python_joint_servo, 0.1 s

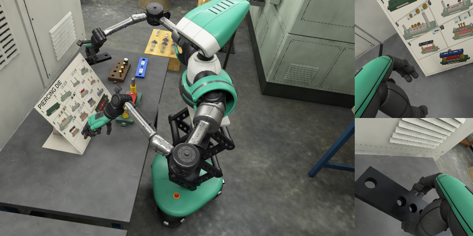R joints 119 54 -123 89 -113 80 -82, 581 -395 987, 0 0 -100, 48 -87 0, 49, tips 15 18 124, 24 82 125, 6 82 125, -10 42 56, -22 42 51. L joints 78 62 -69 121 55 -78 57, 503 195 1002, -1 0 -100, -100 0 1, 54, tips 15 -12 124, 24 -81 126, 6 -82 126, -10 -40 66, -21 -39 59. Torso joints 269. Base. Camera 368 946 1849, -18 -69 -70, -98 14 11
right.servo_j([2.082, 0.937, -2.154, 1.547, -1.974, 1.389, -1.428])
right.gripper.move(0.049)
right.move_thumb(0.015, 0.018, 0.124)
right.move_index(0.024, 0.082, 0.125)
right.move_middle(0.006, 0.082, 0.125)
right.move_ring(-0.010, 0.042, 0.056)
right.move_little(-0.022, 0.042, 0.051)
left.servo_j([1.368, 1.086, -1.207, 2.104, 0.968, -1.364, 0.999])
left.gripper.move(0.054)
left.move_thumb(0.015, -0.012, 0.124)
left.move_index(0.024, -0.081, 0.126)
left.move_middle(0.006, -0.082, 0.126)
left.move_ring(-0.010, -0.040, 0.066)
left.move_little(-0.021, -0.039, 0.059)
torso.move(0.269)
base.move(0.000, 0.000, 0.000)

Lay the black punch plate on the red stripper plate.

right.servo_j([2.094, 0.883, -2.131, 1.566, -1.925, 1.547, -1.259])
right.gripper.move(0.034)
right.move_thumb(0.022, 0.074, 0.095)
right.move_index(0.021, 0.049, 0.117)
right.move_middle(0.005, 0.051, 0.114)
right.move_ring(-0.011, 0.042, 0.057)
left.servo_j([1.366, 1.092, -1.206, 2.109, 0.969, -1.360, 0.999])
left.move_thumb(0.015, -0.011, 0.125)
